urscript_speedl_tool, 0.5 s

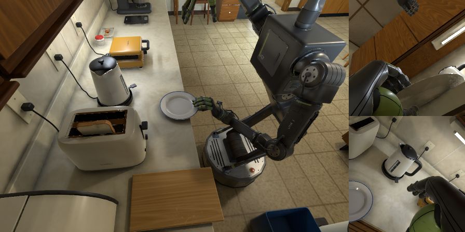R 102 263 715, 0 100 0, -99 0 -10, 96, tips 15 -12 123, 21 106 124, 4 106 125, -13 107 122, -28 104 102. L 107 623 595, -100 0 -7, 0 100 1, 31, tips 15 -24 124, 21 -70 125, 4 -70 125, -13 -71 122, -28 -73 109. Camera 636, 0 77 64, 100 -1 0

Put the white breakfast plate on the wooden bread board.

speedl(in_tool([0.000, 0.000, 0.000, 0.00, 0.00, 0.00]), a=5) # right
rq_move(0) # right
set_thumb([0.000, 0.000, 0.000]) # right
set_index([0.000, 0.000, 0.000]) # right
set_middle([0.000, 0.000, 0.000]) # right
set_ring([0.000, 0.000, 0.000]) # right
set_little([0.000, 0.000, 0.000]) # right
speedl(in_tool([0.000, 0.000, 0.000, 0.00, 0.00, 0.00]), a=5) # left
rq_move(210) # left
set_thumb([0.000, -0.008, 0.000]) # left
set_index([0.000, 0.008, 0.000]) # left
set_middle([0.000, 0.016, 0.000]) # left
set_ring([0.000, 0.019, 0.000]) # left
set_little([0.002, 0.014, 0.000]) # left
